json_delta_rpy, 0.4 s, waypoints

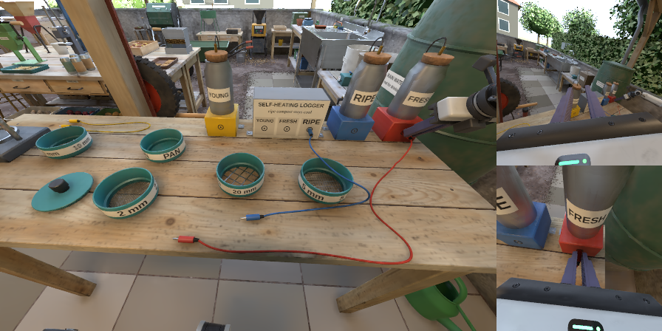R 666 -444 916, 61 4 -79, 6 -100 0, 11. L 422 395 1248, 80 -59 -9, -51 -76 41, 30. Base. Camera 148 10 1218, 72 8 -69, 11 -99 0

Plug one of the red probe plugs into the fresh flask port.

{"right": {"position": {"x": 1.3, "y": 0.9, "z": 0.3}, "rotation": {"roll": -0.1, "pitch": -2.2, "yaw": 0.0}, "grip": 0.00}, "left": {"position": {"x": 3.1, "y": 0.3, "z": -1.1}, "rotation": {"roll": 0.0, "pitch": 0.2, "yaw": 0.0}}, "base": {"forward": 0.6, "left": -0.1, "turn_left": 0.1}}
